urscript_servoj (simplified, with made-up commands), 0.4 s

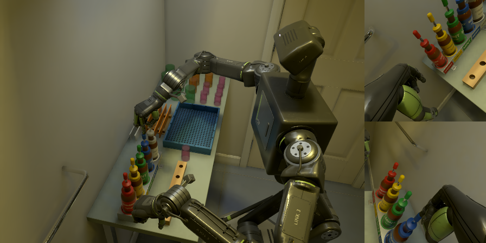R joints 75 46 -70 113 -123 58 -139, 518 -78 242, 16 20 -97, 84 49 24, 0, tips 21 44 81, 17 48 124, 6 44 75, -10 40 66, -23 39 59. L joints 62 66 -62 111 75 -59 8, 479 256 165, 0 0 -100, -83 56 0, 41, tips 15 -8 125, 15 -85 125, 6 -43 75, -10 -41 66, -21 -39 59. Torso joints 437. Base. Camera 410 800 1021, -3 -77 -64, -100 2 2
right: servoj([1.3138, 0.7947, -1.2221, 1.9701, -2.1402, 1.0170, -2.4333])
right: rq_move(255)
right: set_thumb([0.021, 0.044, 0.081])
right: set_index([0.017, 0.048, 0.124])
right: set_middle([0.006, 0.044, 0.075])
right: set_ring([-0.010, 0.040, 0.066])
right: set_little([-0.023, 0.039, 0.059])
left: servoj([1.0764, 1.1543, -1.0809, 1.9293, 1.3166, -1.0337, 0.1430])
left: rq_move(145)
left: set_thumb([0.015, -0.008, 0.125])
left: set_index([0.015, -0.085, 0.125])
left: set_middle([0.006, -0.043, 0.075])
left: set_ring([-0.010, -0.041, 0.066])
left: set_little([-0.021, -0.039, 0.059])
set_torso([0.437])
set_base([0.000, 0.000, 0.0000])

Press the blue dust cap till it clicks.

right: servoj([1.2912, 0.7916, -1.2445, 1.9566, -2.1481, 1.0171, -2.4391])
right: set_thumb([0.022, 0.044, 0.080])
right: set_index([0.017, 0.048, 0.125])
left: servoj([1.0790, 1.1502, -1.0808, 1.9242, 1.3181, -1.0372, 0.1409])
left: set_index([0.014, -0.085, 0.126])
left: set_middle([0.006, -0.044, 0.075])
set_torso([0.436])
set_base([0.000, 0.000, 0.0001])
